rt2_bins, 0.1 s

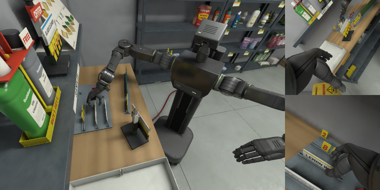R 555 -416 940, 16 20 -97, 78 -63 0, 34, tips 12 16 104, 20 63 106, 6 62 105, -8 34 56, -18 32 50. L 482 340 1148, 1 0 -100, -55 84 0, 81, tips 13 10 103, 18 -89 104, 3 -90 105, -11 -90 102, -24 -88 86. Base. Camera 885 118 1609, -61 -37 -70, -58 81 7

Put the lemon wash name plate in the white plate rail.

0 127 127 128 128 127 127 146 128 128 128 128 128 128 128 128 128 128 128 128 128 128 128 128 128 128 128 128 128 0 128 128 128 128 128 128 128 128 128 128 128 128 128 128 128 128 128 128
